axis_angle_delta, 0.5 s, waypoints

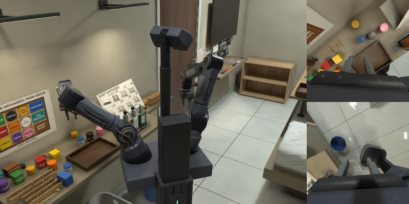R 401 -279 198, -1 0 -100, -94 -34 1, 55. L 373 482 242, 15 -1 -99, -4 -100 1, 34. Base. Camera -1138 338 982, 88 -22 -41, -25 -97 -2

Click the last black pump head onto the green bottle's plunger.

right position: 0.0 0.0 0.0; rotation: -0.81 -0.59 -0.07 0.1
left position: -4.1 14.2 -0.6; rotation: 0.03 -0.06 1.00 43.1
base: 0.0 0.0 0.0
